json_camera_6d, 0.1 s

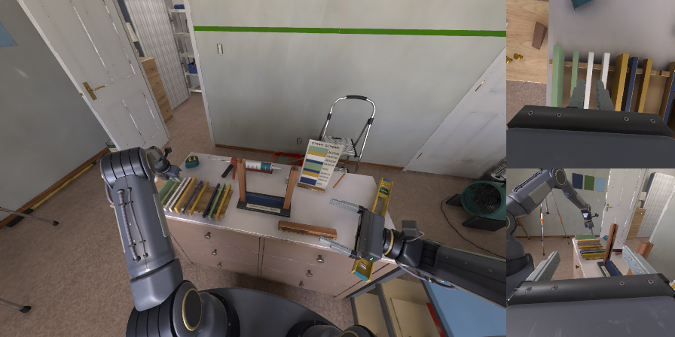R 214 145 472, -87 -28 40, 46 -73 51, 110. L -405 55 893, 6 47 88, 98 13 -13, 19. Base. Camera 740, 0 -73 -68
{"right": {"position": [0.214, 0.145, 0.472], "rotation": [-0.149, -0.629, -0.763, 0.462, -0.726, 0.509], "gripper": 0.110}, "left": {"position": [-0.405, 0.055, 0.893], "rotation": [0.177, -0.872, 0.456, 0.982, 0.129, -0.135], "gripper": 0.019}, "base": [0.000, 0.000, 0.000]}

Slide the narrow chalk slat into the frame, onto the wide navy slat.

{"right": {"position": [0.214, 0.145, 0.472], "rotation": [-0.149, -0.628, -0.764, 0.462, -0.727, 0.508], "gripper": 0.110}, "left": {"position": [-0.410, 0.057, 0.897], "rotation": [0.197, -0.867, 0.457, 0.978, 0.142, -0.151], "gripper": 0.019}, "base": [0.000, 0.000, 0.000]}
